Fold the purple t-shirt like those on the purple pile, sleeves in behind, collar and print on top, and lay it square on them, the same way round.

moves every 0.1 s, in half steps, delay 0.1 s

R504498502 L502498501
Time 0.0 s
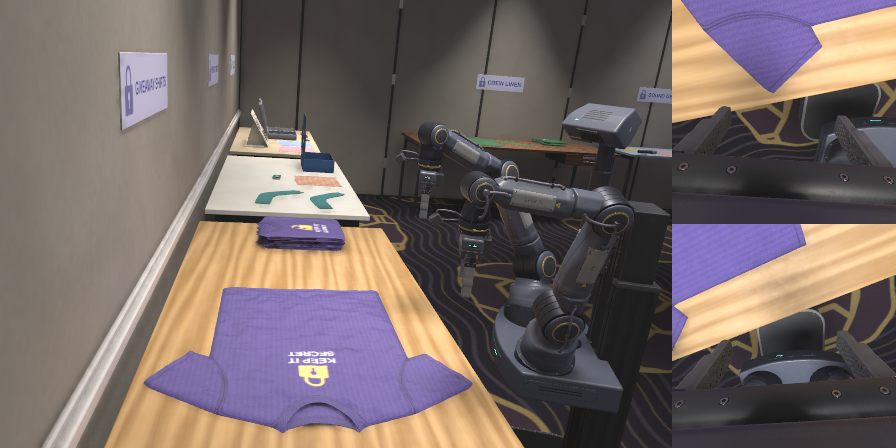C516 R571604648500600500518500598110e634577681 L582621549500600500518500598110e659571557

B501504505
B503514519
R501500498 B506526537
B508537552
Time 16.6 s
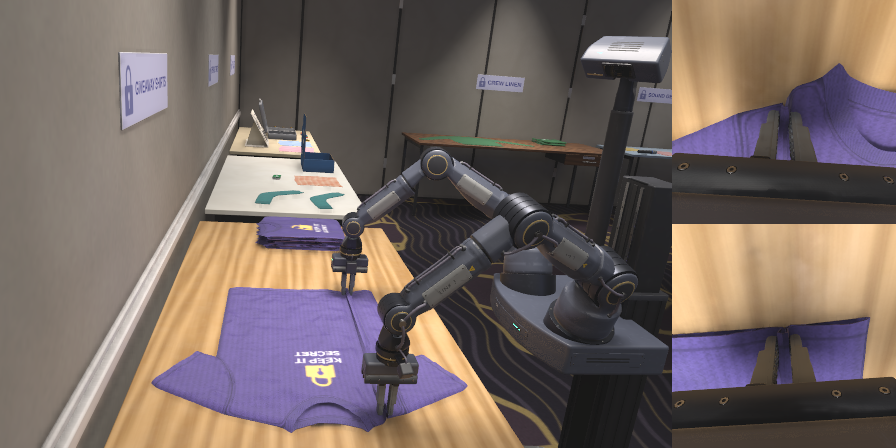C516 R520679661499600500599501512012e578568660 L537679507499600500401499489011e597570516

R504506502500500500494 L504504500501500498495
R504506502500500500494 L503504499500500500493
R504504502500500500494 L503504499498500499493
L503506499498500499493
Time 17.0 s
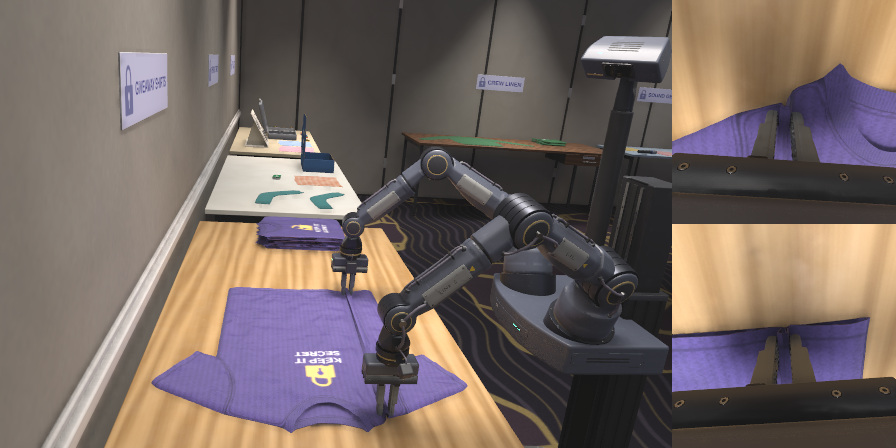C516 R519679661499600500599501512005e578568660 L537679506500600500401500489013e597570516

R504506500 L504504502
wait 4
R504504500
L504506500
hold
R504506500 L504504502
hold
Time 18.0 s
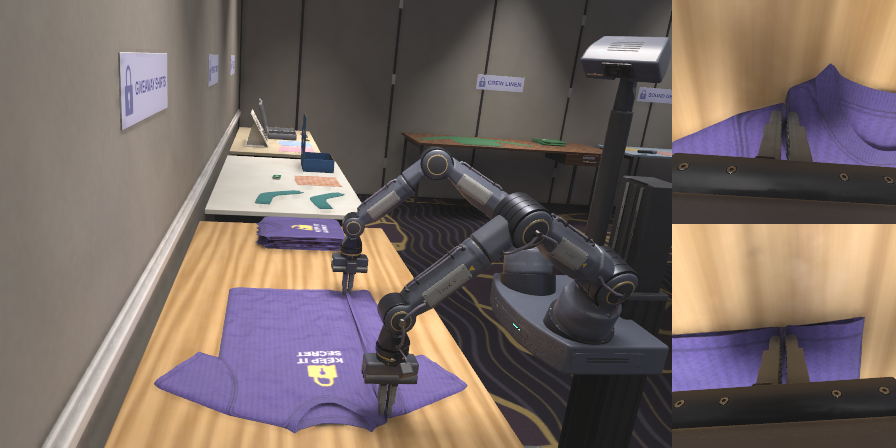C516 R520679661499600500599501512005e578568660 L537679506500600500401499489005e597570516

hold
hold
hold
hold
L504506500
hold
L504504502
hold
hold
hold
R504504500
L504506500
hold
R504506500 L504504502
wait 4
L504506500
hold
hold
L504504502
hold
hold
hold
R504504500
L504506500
hold
R504506500
L504504502
hold
hold
hold
L504506500
hold
hold
L504504502
hold
hold
hold
R502492501 L502492501
R500476500 L500476500
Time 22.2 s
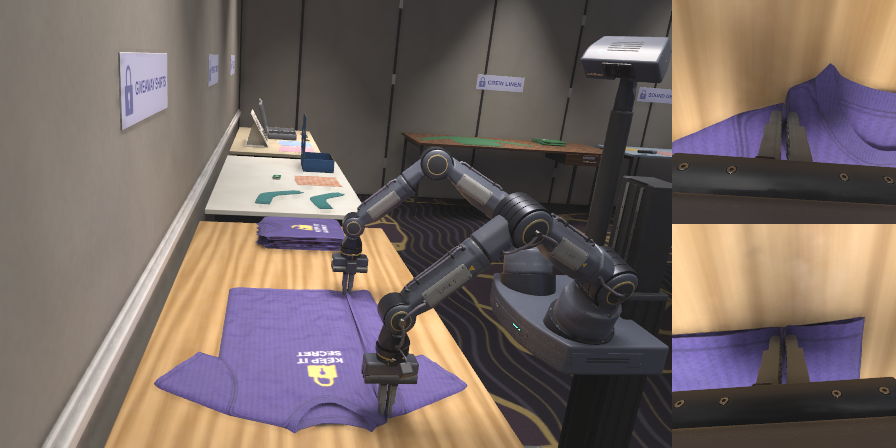C516 R520679661499600500599501512004e578568660 L537679506500600500401500489005e597570516

R497456501 L496456498
R495442502 L496442498
R495436502 L494436498
R495438502 L494438498
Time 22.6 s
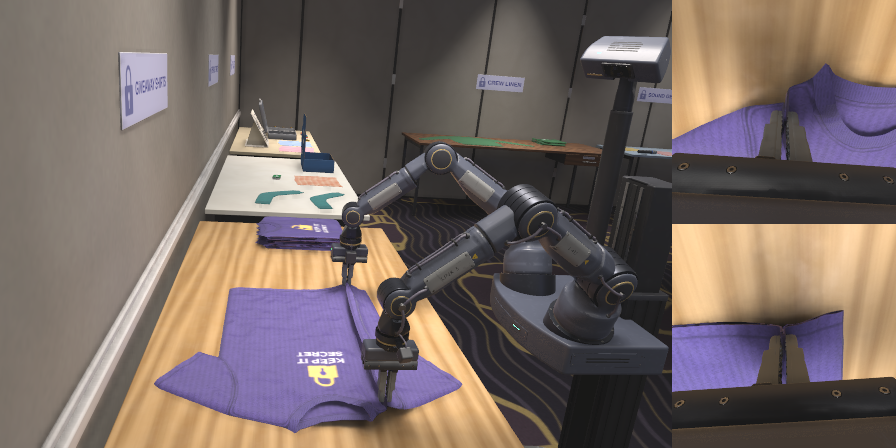C516 R518668662499600500599501512004e582562660 L536668506500600500401500489005e600564517

R496440500499500497500 L494438498
R496440500 L494438498
R493438501 L494438498
R493438501 L494438498
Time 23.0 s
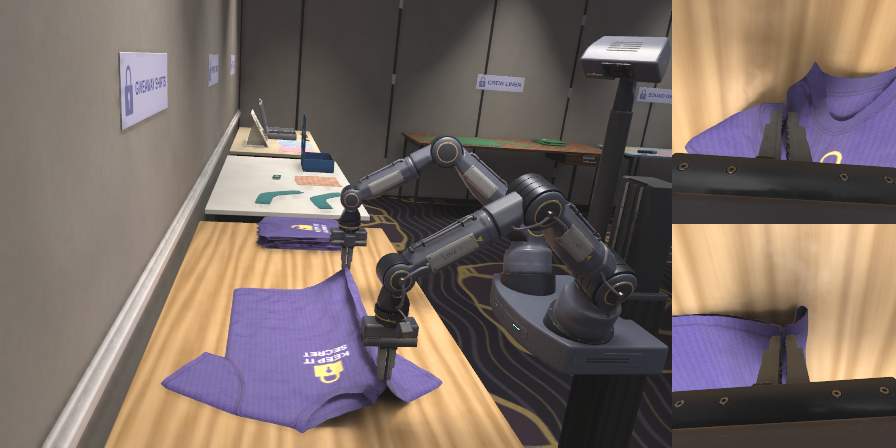C516 R517656661500600499599500512004e584558660 L534656506500600500401500489005e602560518

R494438499 L494438498
R496436500 L494436498
R495438502 L494438498501500498500
R495438502 L494438498
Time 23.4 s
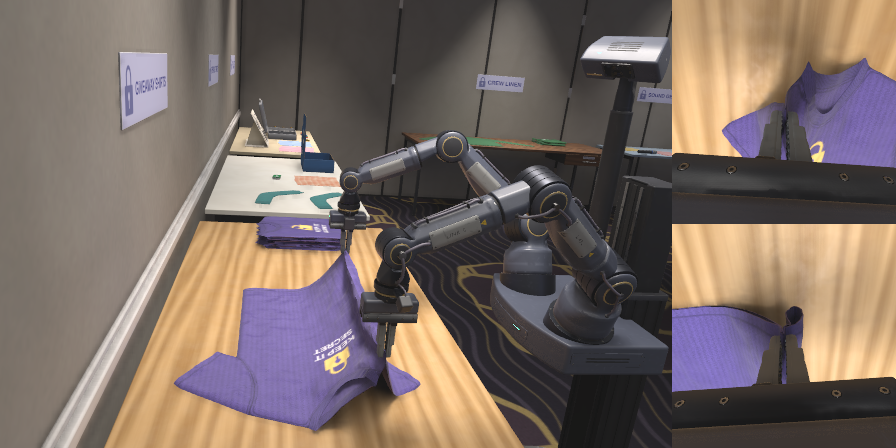C516 R515641662500600499599500512004e588553660 L533641505500600500401500489005e605555519

R496440500 L494440499
R495436502 L494438499
R495440502 L494440498
R495442502 L494440498
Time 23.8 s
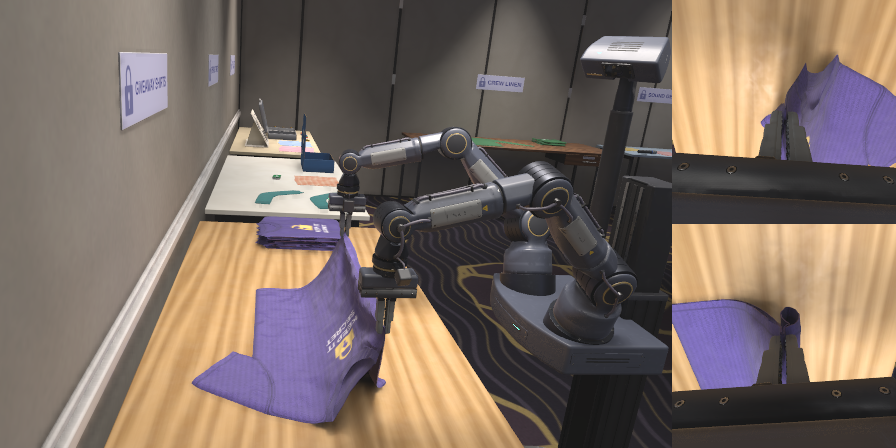C516 R513627662500600499599500512004e590551660 L531628505501600500401501489005e606554521

R496450500 L497450497
R497466501 L499466497
R500482500 L500482500
L502494501
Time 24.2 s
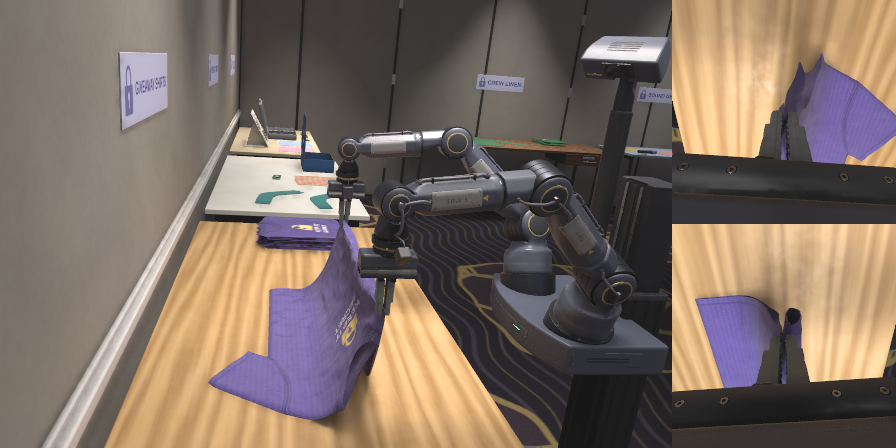C516 R512620662500600499599500512004e590551660 L530620504501600500401501489005e606553521

hold
hold
hold
hold
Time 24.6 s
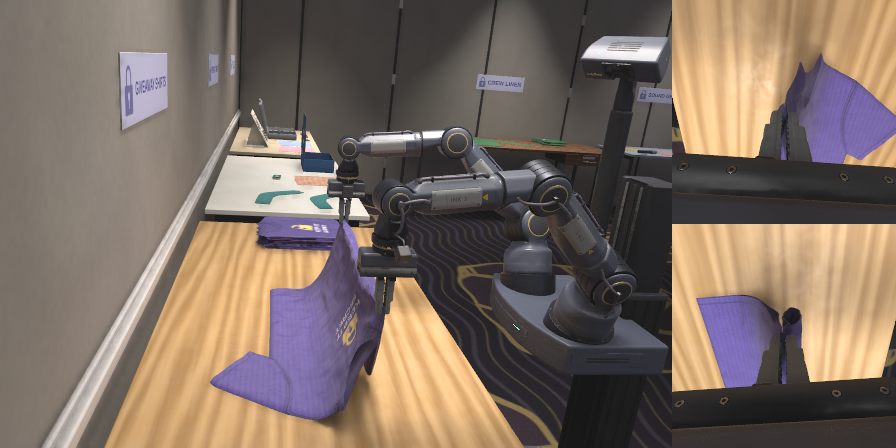C516 R512620661501600499599499512004e590551660 L530620505501600500401501489005e606553522

hold
hold
hold
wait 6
R512500503 L513498501499500502500
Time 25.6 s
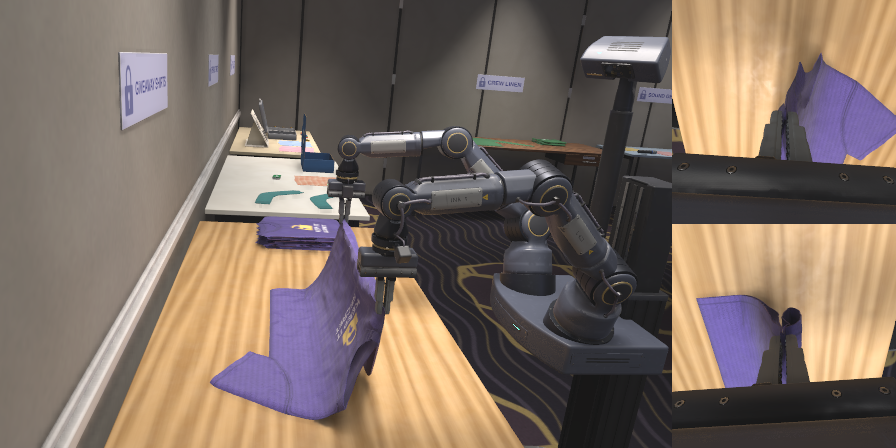C516 R512620662501600499599499512004e590551660 L530620505501600500401501489005e606553522

R524500504501502503500 L525500502500500504500
R539502506499502506500 L540502504499500506500
R547506507499500506500 L548506505499500506500e547464487
R549512508499500506500 L551512507499500506500e549466488
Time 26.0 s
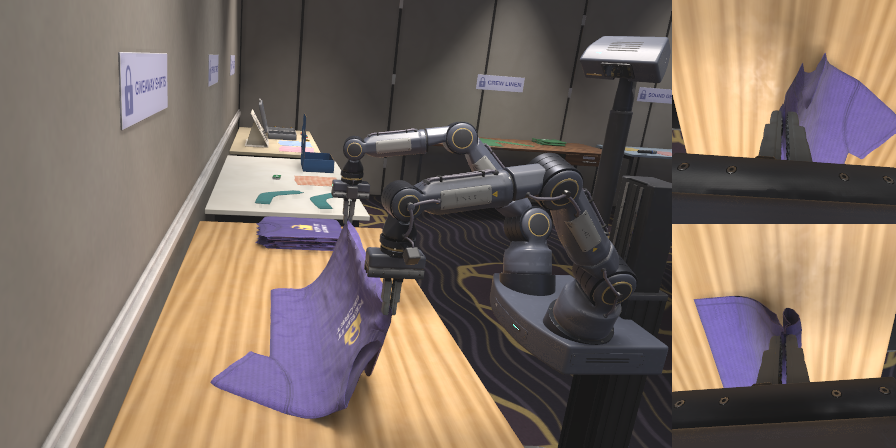C516 R518621662498600499599502511004e598544662 L536621505497600500401497489005e615546520

R548516505499500506500 L550516506499500506500e546470494
R546522505499500506500 L546522505499500506500e541476496
R543528506499500508500 L542528503499500508500e537482496
R539534506499500508500 L540534504499500506500e530486496
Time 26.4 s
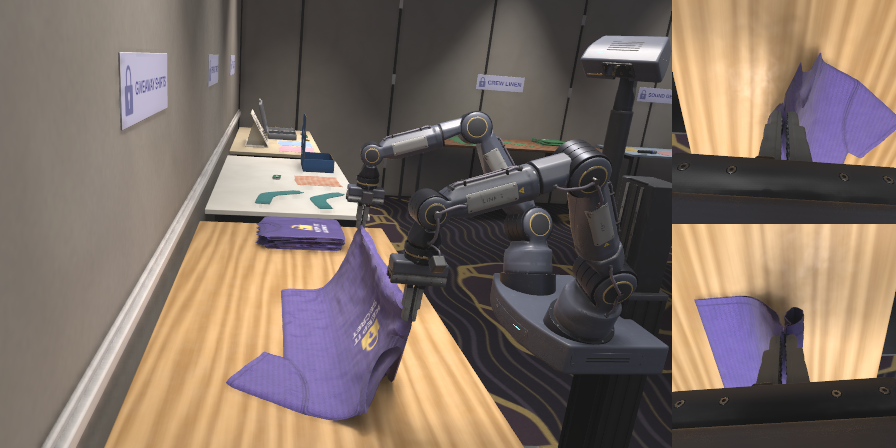C516 R528625663493600499599507511004e607538665 L546625506492600500401492489005e625540519

R537536505499500506500 L537536505499500506500
R535536504500500504500 L535536504498500506500
R535536504499500506500 L535538504498500506500
R535536504499500506500 L535536504499500506500
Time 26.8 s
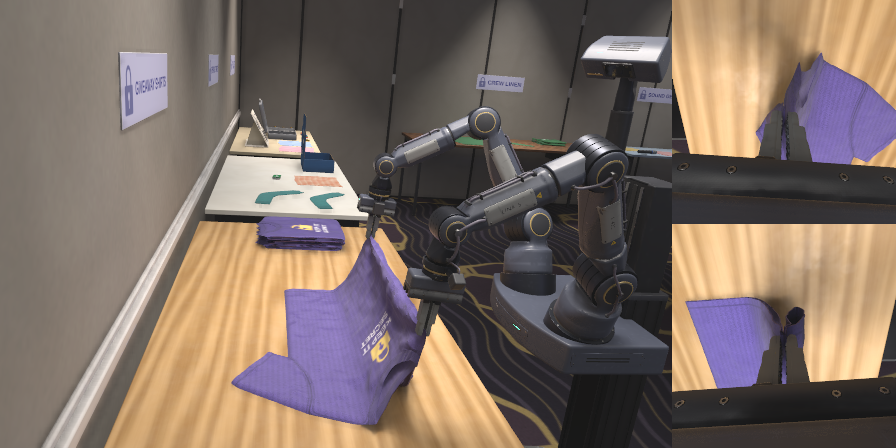C516 R536634664488599498599512511004e611536667 L554634507488599499401488489005e630538518

R535536504499500506500 L535536504499500506500
R535538504499500506500 L535536504499498506500
R533538503499500506500 L533536503499498506500
R533538505499500506500 L533538503499500506500
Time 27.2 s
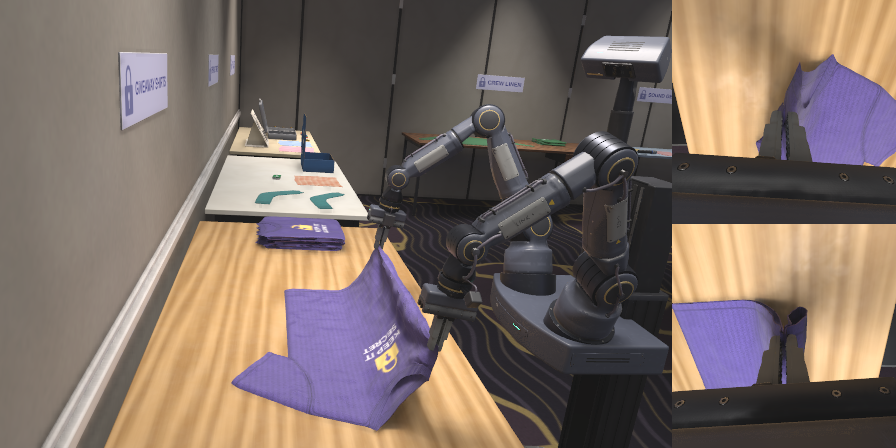C516 R543642665483599497598517511004e614535668 L561642508483598499402483488005e633537517

R533538505499500506500 L533540503499502508500
R533538505499500506500 L533540503499500508500
R533540505499500508500 L533540503499500506500
R533540503499500508500 L533540505499500506500
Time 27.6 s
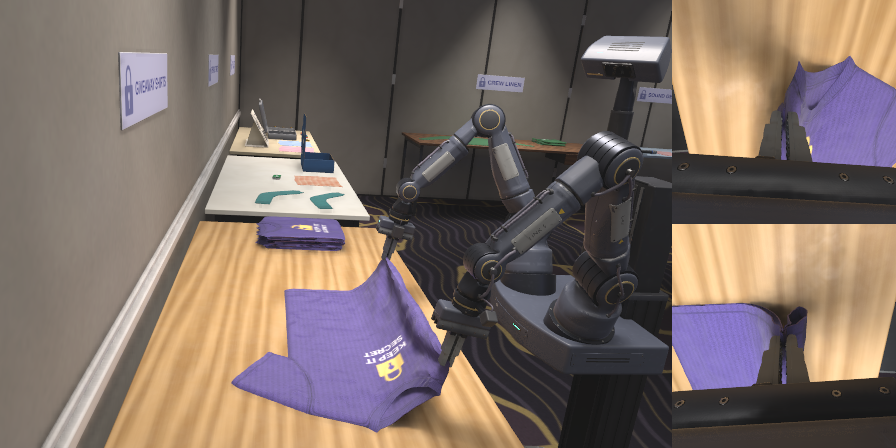C516 R550651666478598497597522511004e614535670 L568651509477597498403477489005e634537516

R533540503499500506500 L533538505499500506500
R533538503499500506500 L533538503498500506500
R535538504499500506500 L533540503498500506500
R535538504499500506500 L535538504499500506500
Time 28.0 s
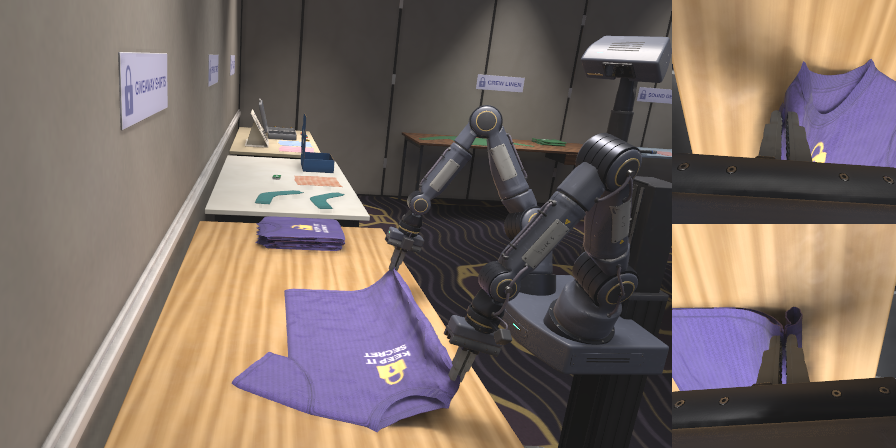C516 R557660666473596496596527511004e612536671 L575660510473596497404473489005e632538516

R535538504499500506500 L535536504499500506500
R535536504499500506500 L536536502499500508500
R535536504499500508500 L535536504499500508500
R537536505499500508500 L537536505499500506500
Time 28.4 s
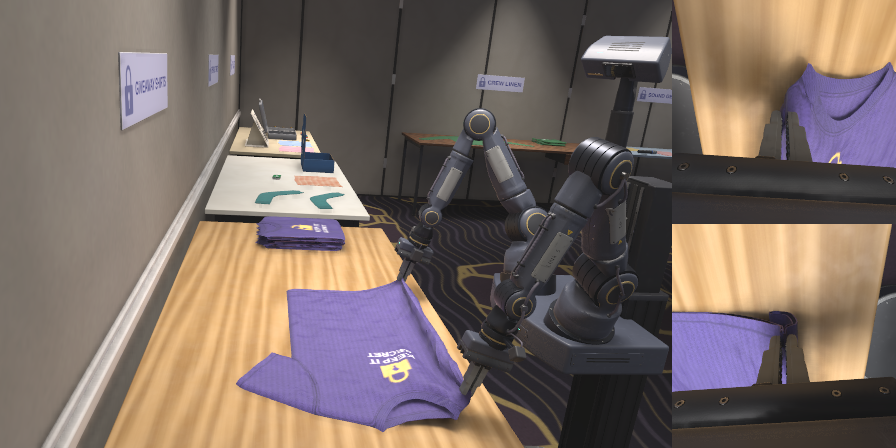C516 R564669667468595496594532511004e608540673 L582669511468595497406467489005e628540515

R535534504499500506500 L535534504499500506500
R529528504500500504500 L530528502
R521518502500500504500 L521518502498498504500e475514502
R513510501 L513510501e482508506
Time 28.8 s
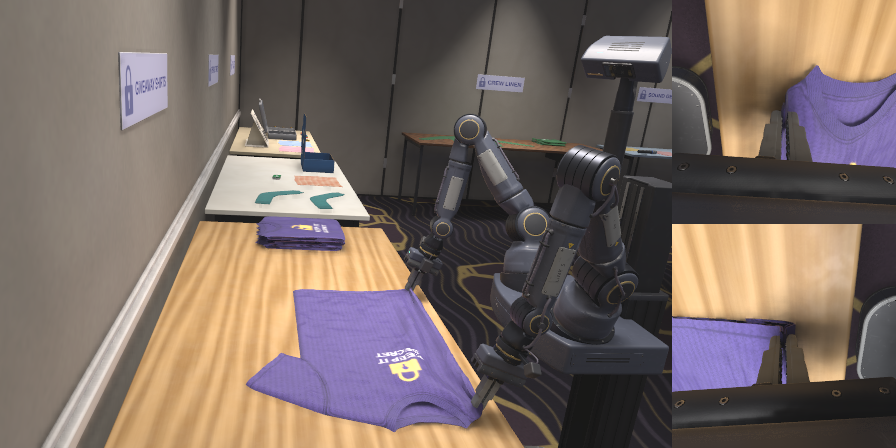C516 R571676668464593496593536510004e603544676 L589676511464593496407464489005e622544514

L504502500e494502504
Le499500502
R502498501
hold
hold
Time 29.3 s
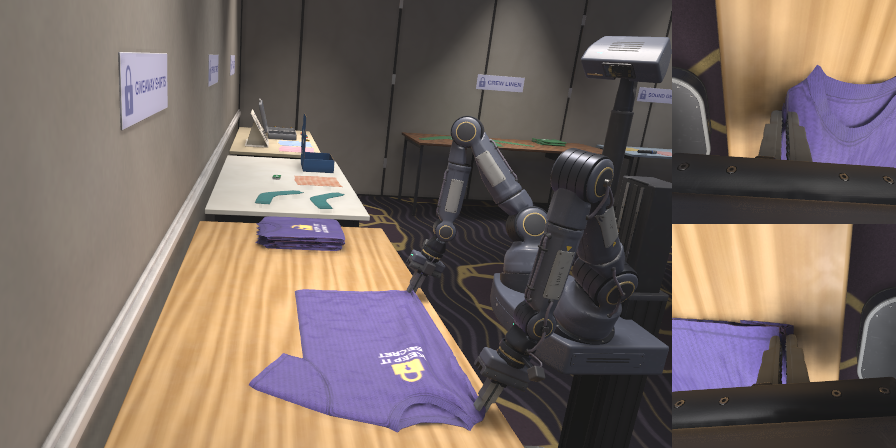C516 R572676668463593496592537510004e602544676 L589677511463593496408463489005e621544514

hold
R502498501500500500522 L502498501500500500521
hold
hold
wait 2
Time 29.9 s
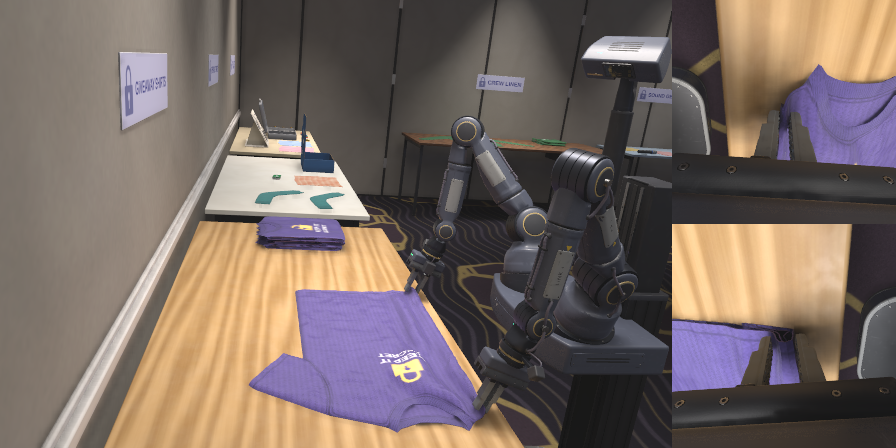C516 R572676668464593496592537510026e603544676 L589677512463593496408463489025e621544514

hold
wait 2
R506486501 L506486501500500500503
R513472501500500500505 L513472501500500500506
R516466503 L516466503
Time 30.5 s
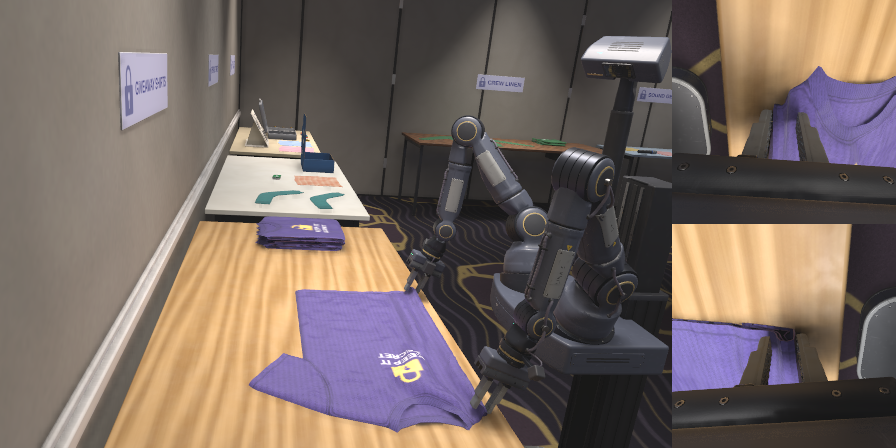C516 R572674668464593496592537511026e606542676 L590675511463593496408463489026e625542515

R514468502500500500508 L514468502500502500503
R513468501 L513468501
R513470501 L513470501
R508480501 L508480501
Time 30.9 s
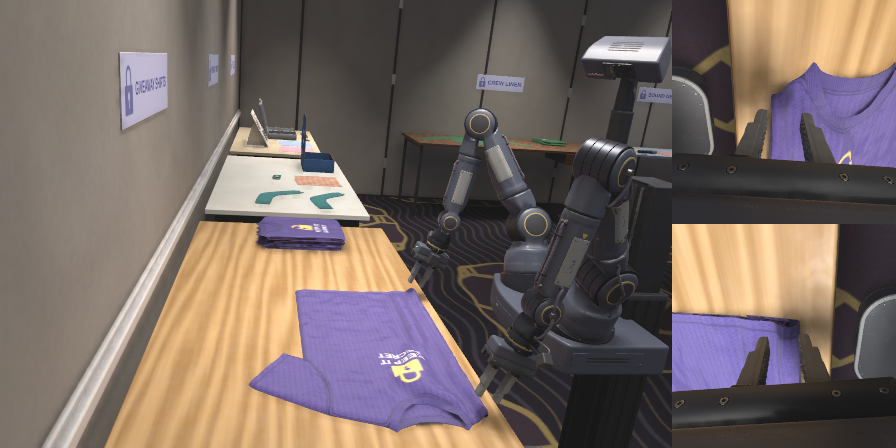C516 R575667668464593496592537510034e615536676 L593668512463593496408463490035e635537516

R504494502
hold
hold
hold
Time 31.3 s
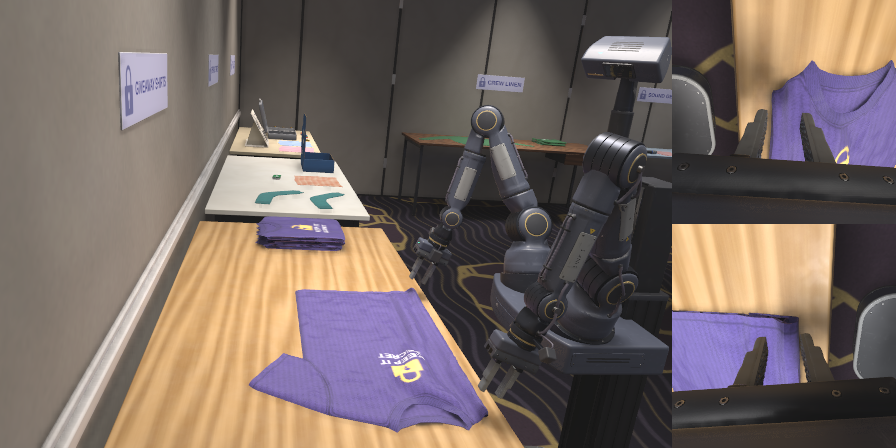C516 R576666669464593496593537510034e616536676 L593666512464593496408463490035e636536516

hold
R486490498499500497503 L487488499501498498503
R467480495501500494507 L468480497501498494507
R449474491502500490500 L447474497500500489500
R433472489502500486507 L433472495502502486511
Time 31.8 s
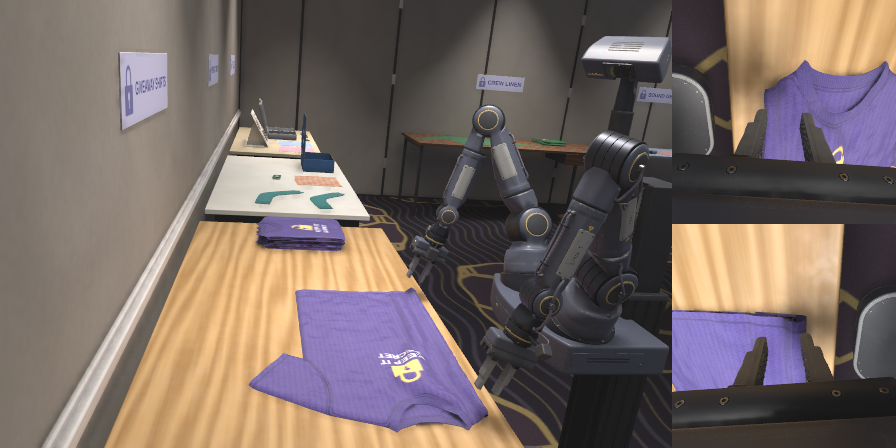C516 R571663668467594496594533510041e617534672 L589663511467594496406466489039e637535517

R422474488503500484500e475506478 L424474494503500484500e479512489
R422480488502500486504e463514484 L423480493502500486504
R423488491502500486500e453522482 L423488493502500486500
R422494488502500486500 L420494494502500486500
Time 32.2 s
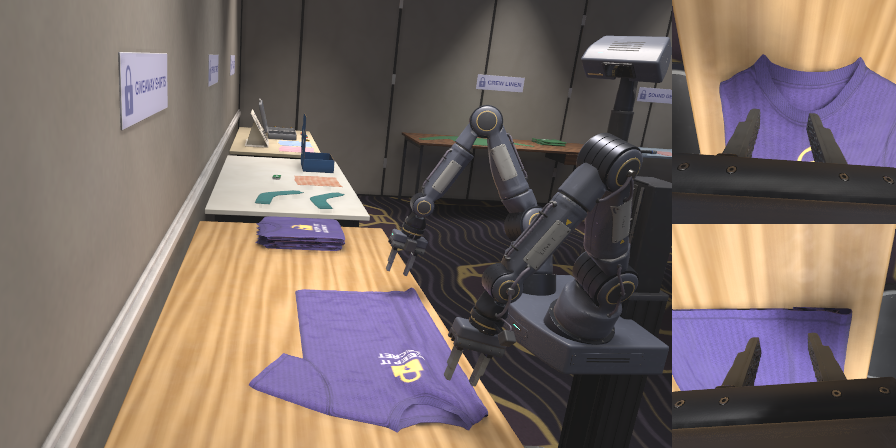C516 R556659666477597497597523511049e612536669 L574659510477597498403477489050e632538516

R418500489501500487500 L418498493501500487500
R418504489500500489500 L419504491500500489500
R420508489502500490500 L419508491502500490500
R421514492502500490500 L421512492502500490500
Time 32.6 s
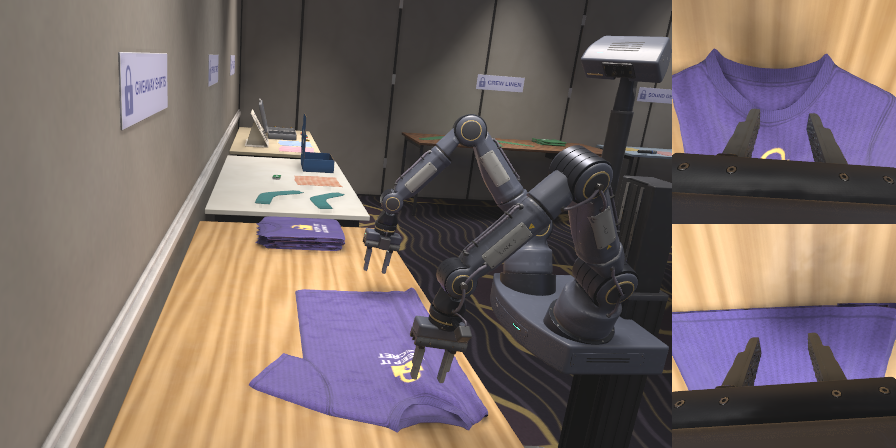C516 R536659663488599498599512511049e596546663 L553659508488599499401488489050e615548515

R421518492501500492500 L420518489499500491500
R421522492501500492500 L419522491499500491500
R421526490501500492500 L421526490501500492500
R427526493501500492500 L426526490501500494500
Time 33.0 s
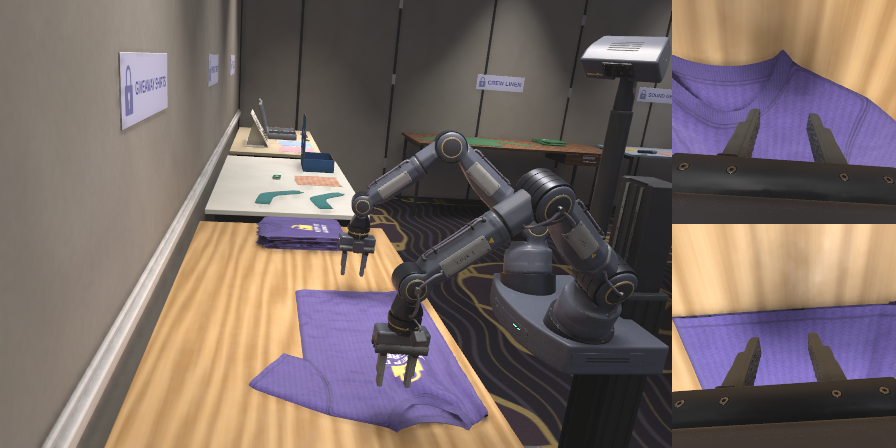C516 R518664661496600499599504511049e582561659 L535664507496600500401496488050e600563517

R440522494501500494500 L440522492500500496500
R456516496 L459516495500500496500
R479506498500500500500 L480506496
hold
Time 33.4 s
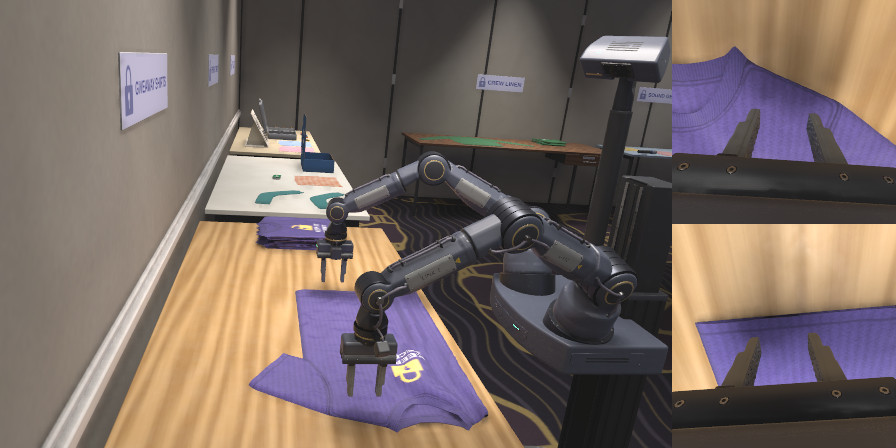C516 R506669659501600500599499511049e575573657 L524669505501600500401501488050e592575518

hold
hold
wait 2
R504498502 L504498502
R507498503 L508498501 B503500500
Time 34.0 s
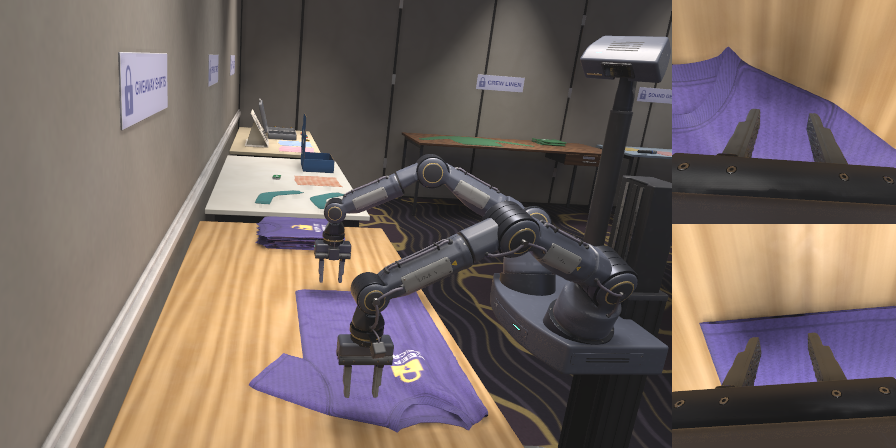C516 R506668659501600500599499511049e575573657 L523668505501600500401501488050e592575518

R512498503 L513498501 B506500500
R516500503 L516500503 B508500500
R522500501 L521500502 B510500500
R527498503 L527496503 B512500500
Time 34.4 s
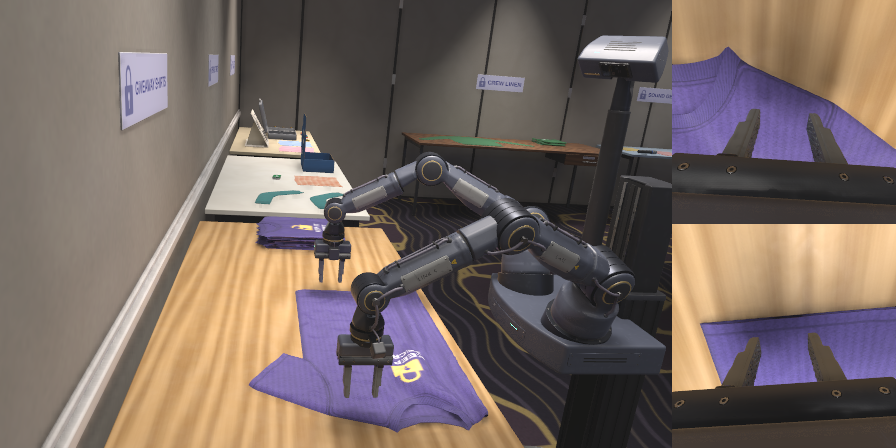C516 R506669660501600500599499511049e573570657 L523669505501600500401501488050e591572518

R529498504 L529498504 B514500500
R531498504 L529498504 B514500500
R531496504 L531498504 B515500501
R530498502 L531498504 B514500501
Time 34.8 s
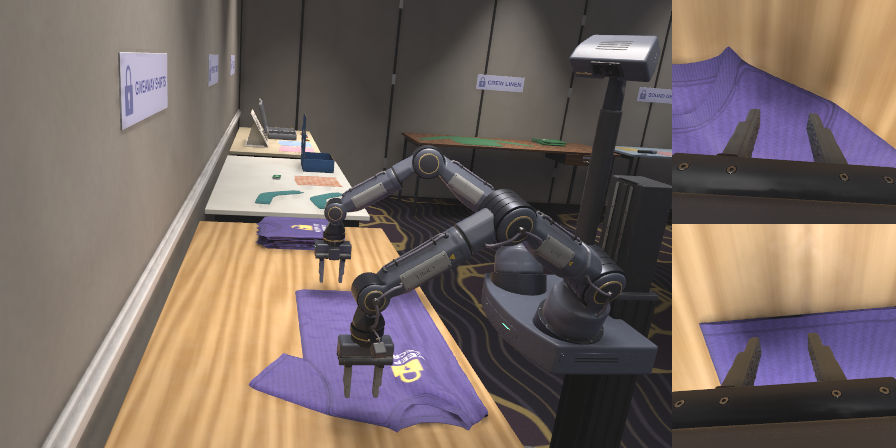C516 R506669660501600500599499511049e570565657 L523669505500600500401501488050e588567516

R527498503 L529496504 B513500500
R524500504 L525498502e513490490 B512500500
R523498503 L521498502 B510500500
R519498502 L517500501 B508500500
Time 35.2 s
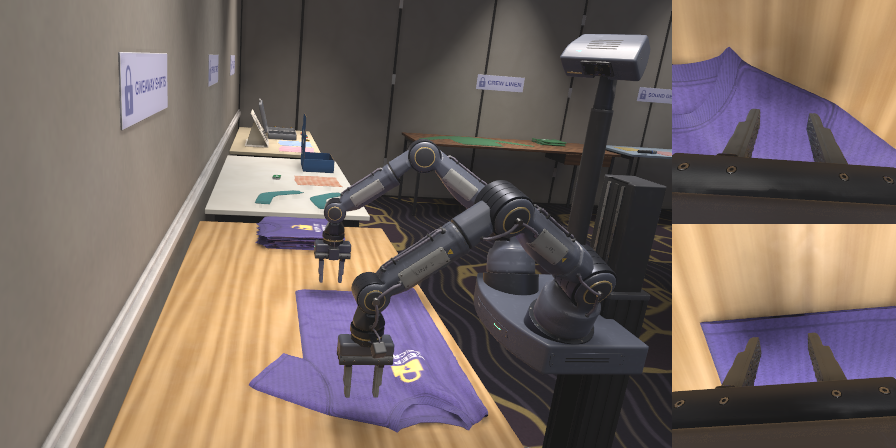C516 R506669659501600500599499511049e567561657 L523668505500600500401501488050e586563514

R512498503 L512498503 B505500500
R506498502 B503500500
L504498502
hold
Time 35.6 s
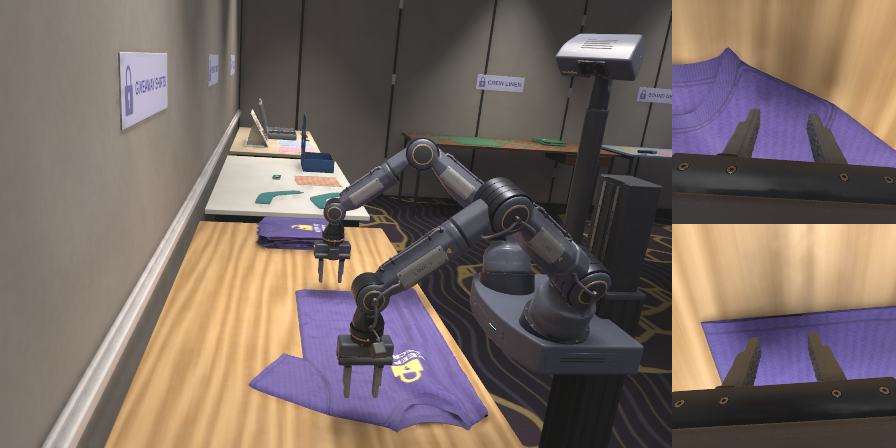C516 R505668659501600500599499511049e566560657 L523668505501600500401501488050e585562514

hold
hold
R501518498 L498518499
R497538497 L496538498
R495544496 L493546497499502502500
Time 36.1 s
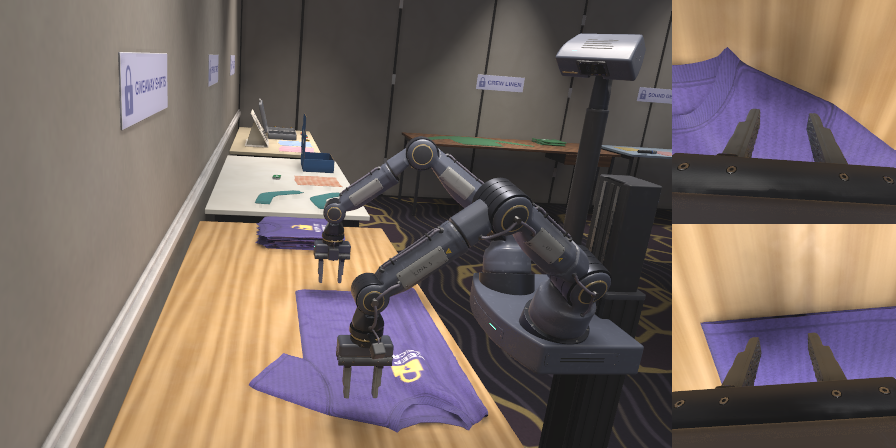C516 R505671659501600500599499511049e564563657 L523671505501600500401501488050e583565514

R498540495501500503500 L493540497
R500524496 L499522497
L503506499
R502498501
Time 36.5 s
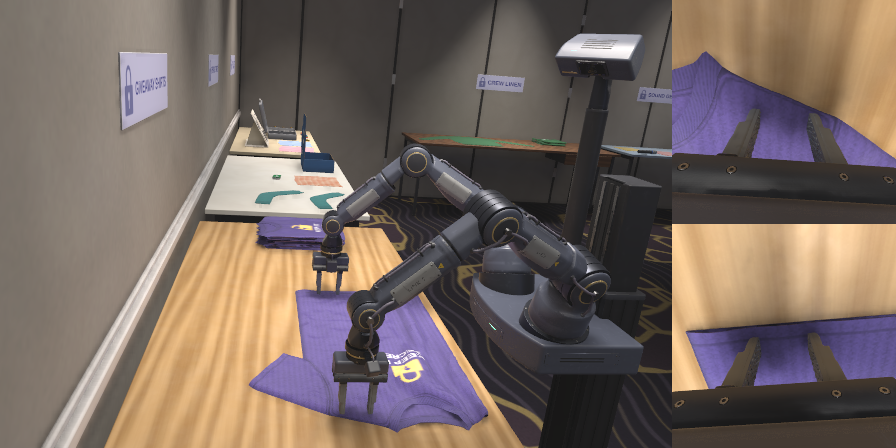C516 R504678658500600500599500511049e562566656 L521678504500600500401500489050e581569513

hold
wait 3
L499498502
hold
hold
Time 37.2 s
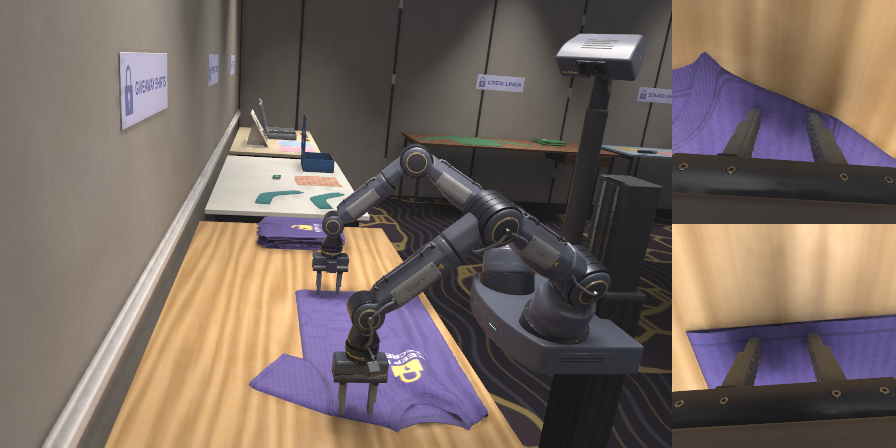C516 R504678658500600500599500511049e562566656 L521678504500600500401500489050e581569513

hold
R502500501
R502502501 L502502501
R502504501 L502504501
R502506501 L503506499
R502506501 L503506499
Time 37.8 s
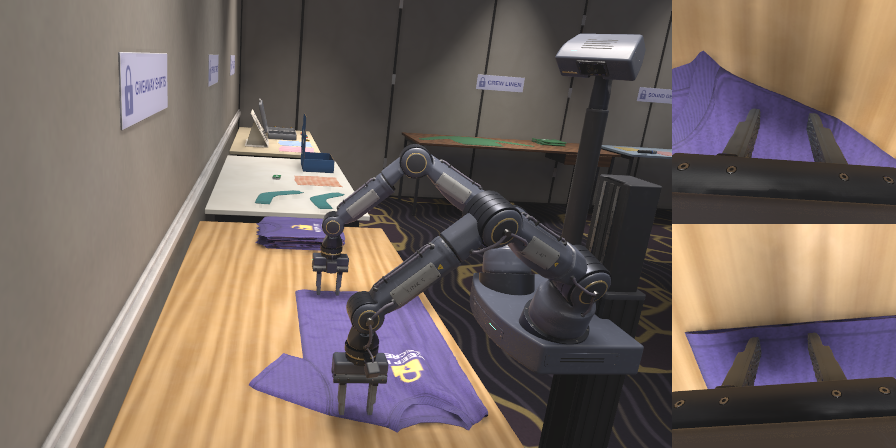C516 R504679658500600500599500511049e562567656 L521679504500600500401500489050e581570513

R502506501 L502506501
hold
hold
R502506501500500500490 L502506501500500500490
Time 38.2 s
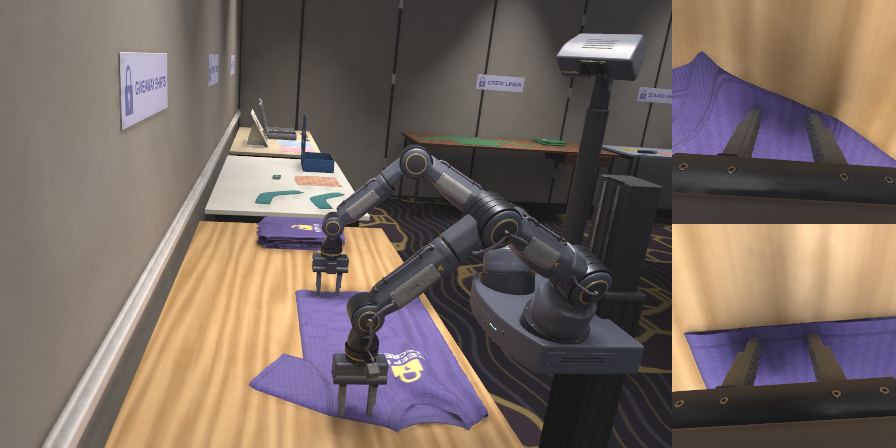C516 R504679658500600500599500511049e562567656 L521679504500600500401500489050e581570513

R502506501500500500490 L502504501500500500490
R502504501500500500490 L503504499500500500490
hold
hold
hold
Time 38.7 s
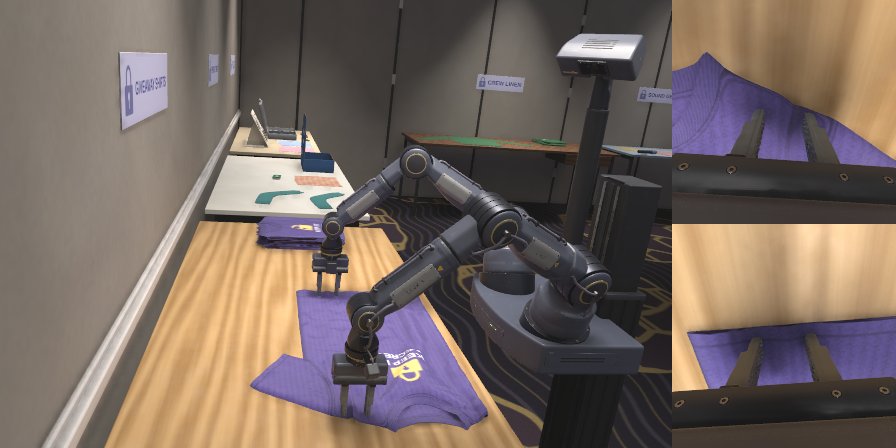C516 R504679658500600500599500511040e562567656 L521679504500600500401500489040e581570513

R504506500500500500490 L502504501500500500490
R504504500500500500490 L502504501500500500490
R504504500498500499490 L502502501500500500490
hold
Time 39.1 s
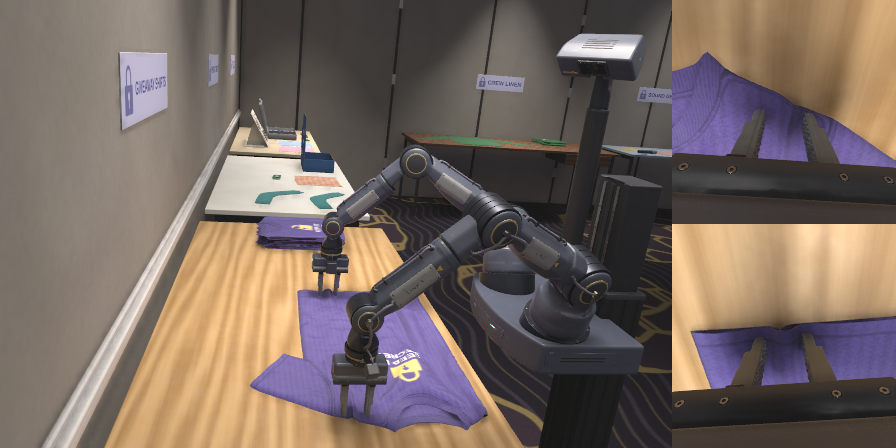C516 R504679658500600500599500511030e562567656 L521679504500600500401500489030e581570513

L502504501
R502506501
R502506501500500500490 L504504500500500500490
R502504501500500500490 L504504500500500500490
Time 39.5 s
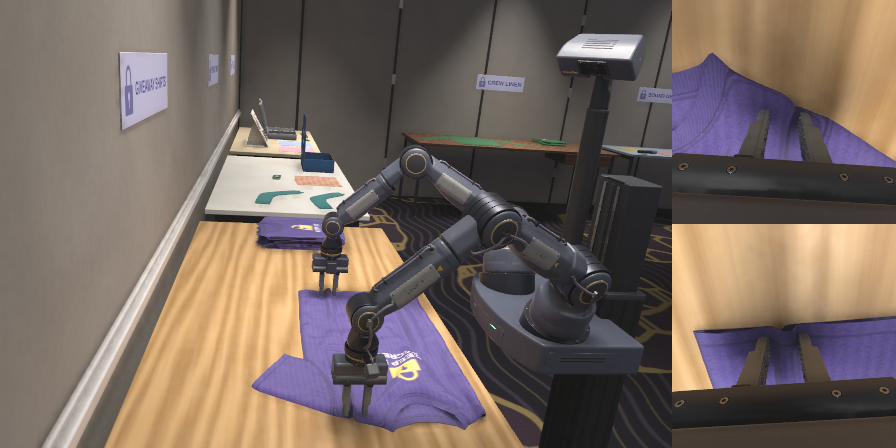C516 R504679658500600499599500511030e562567657 L521679504500600500401500489021e581570513

R502504501500500500490 L502504501500500500503
hold
hold
R504506500501500498503
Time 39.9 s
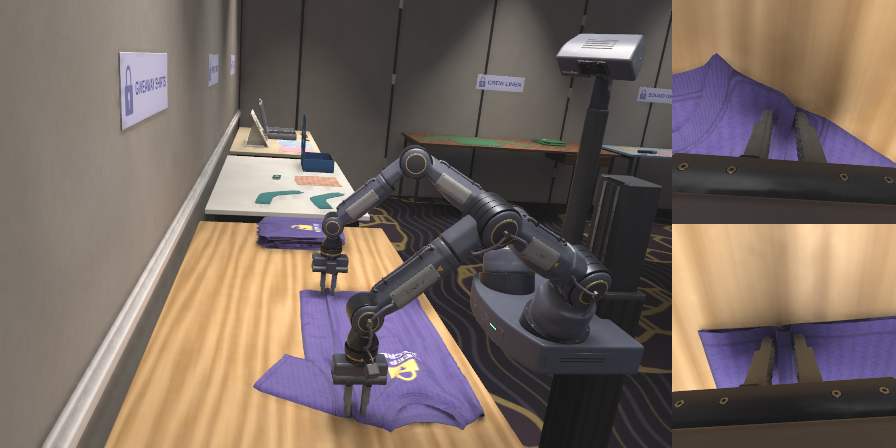C516 R504679658500600499599501511020e562567657 L521679504500600500401500489023e581570513

R504506500501500498490 L504504500500500500490
R504504502500500500490
R504504502500500500490
R504506502500500500490
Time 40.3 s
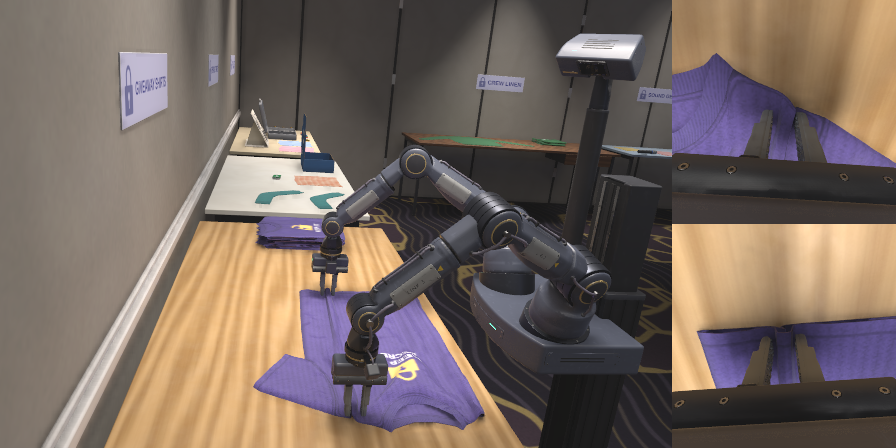C516 R504679658500600500599500511015e562567656 L521679504500600501401500489015e581570513

L502504501
R504504500500500500503
R504504500500500500494 L502504501498500499493
R504506500501500498495 L502504501497500501493
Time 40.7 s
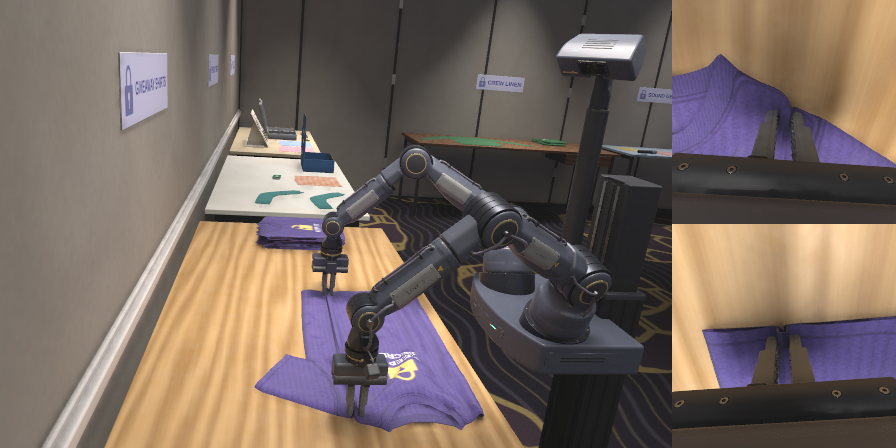C516 R504679658499600500599501511014e562567656 L521679504500600500401500489005e580570513

R504506502501500498493 L504504502500500500500
R504504502500500500493
R504504502500500500494 L502504501500500500500
R504506500
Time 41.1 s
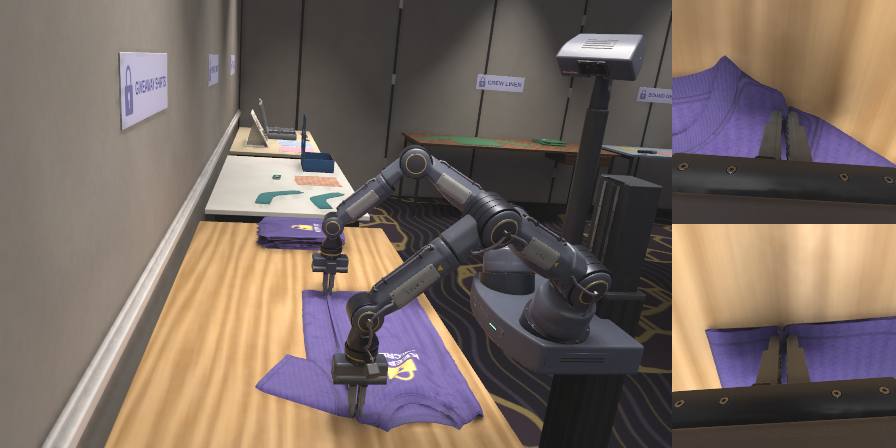C516 R504679658499600500599501511005e562567656 L521679504500600500401500489005e581570513

hold
hold
hold
hold
hold
hold
hold
R504504500
hold
hold
R504506502
hold
hold
hold
R504504500
hold
hold
R504506500
hold
hold
hold
hold
hold
hold
hold
R504504502
hold
R504506500
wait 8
R504504500
hold
hold
R504506502
hold
hold
hold
R504504500
hold
hold
R512496503 L511496500
R520486504 L519486502
